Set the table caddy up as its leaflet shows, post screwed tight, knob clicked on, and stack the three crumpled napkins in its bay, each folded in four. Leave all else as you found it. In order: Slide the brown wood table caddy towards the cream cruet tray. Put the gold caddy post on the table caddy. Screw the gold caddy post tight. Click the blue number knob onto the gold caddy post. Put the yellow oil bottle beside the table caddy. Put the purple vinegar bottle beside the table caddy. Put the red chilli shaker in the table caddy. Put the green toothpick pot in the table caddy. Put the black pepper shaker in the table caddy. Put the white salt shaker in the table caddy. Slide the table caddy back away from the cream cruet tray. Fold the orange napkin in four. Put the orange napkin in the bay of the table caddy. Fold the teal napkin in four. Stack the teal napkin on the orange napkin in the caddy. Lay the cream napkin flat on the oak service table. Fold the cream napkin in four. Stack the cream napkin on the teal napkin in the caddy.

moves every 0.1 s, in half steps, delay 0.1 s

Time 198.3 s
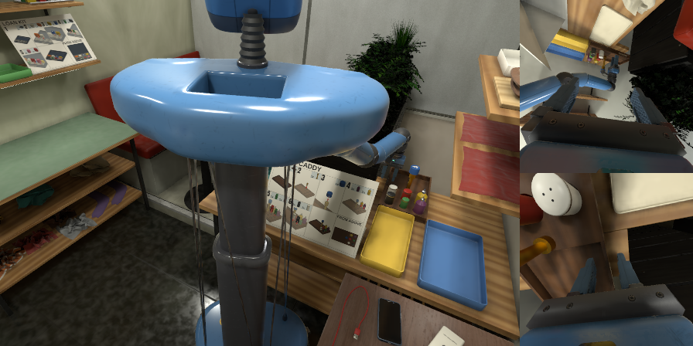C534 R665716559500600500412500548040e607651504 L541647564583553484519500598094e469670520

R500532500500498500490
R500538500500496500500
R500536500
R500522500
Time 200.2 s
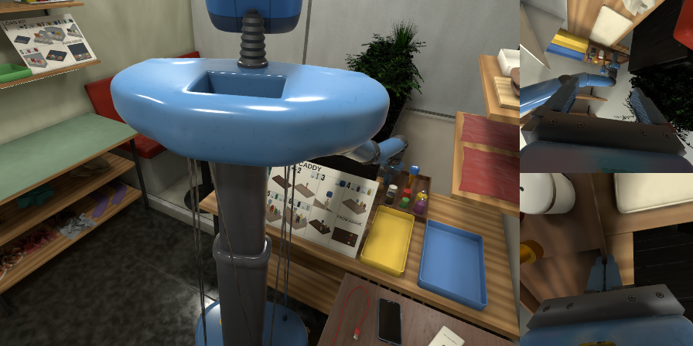C534 R665725559500600500412500547007e609648505 L541647564583553484519500598094e469670520

R503500497500492500500
R507500492500486500500
R513500487500478500500
R517500482500474500500
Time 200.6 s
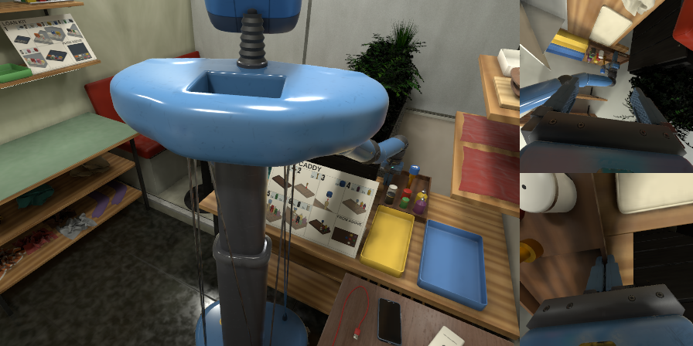C534 R665725559500600500410499544008e609648505 L541647564583553484519500598094e469670520

R522500478501472498500
R525500477499472497500
R525500477498470499500
R522500478500468500500
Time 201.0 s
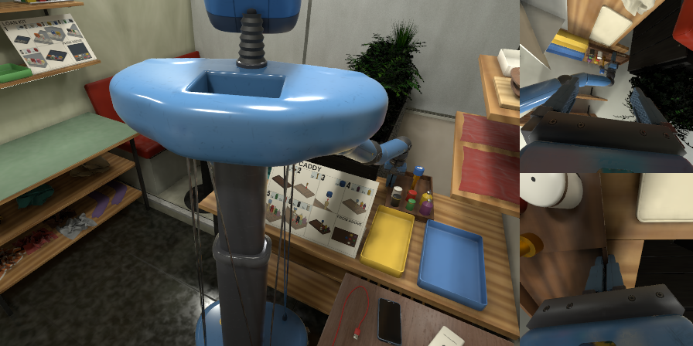C534 R668725556500600500405500530009e610648504 L541647564583553484519500598094e469670520

R522500478501468498500
R522500480501470498500
R522500478500470500500
R522500478500468500500
